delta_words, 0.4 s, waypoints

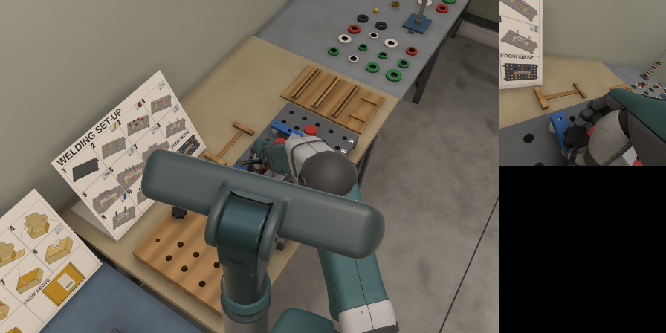R 15 1117 832, -24 97 2, 5 0 100, 32, tips 11 22 124, 24 68 126, 6 69 125. Base. Camera 2050, 0 80 60, 100 0 0

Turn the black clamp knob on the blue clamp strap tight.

R right 2 tipaway 0 open 5t498496500i500504500m500504500 B500500500
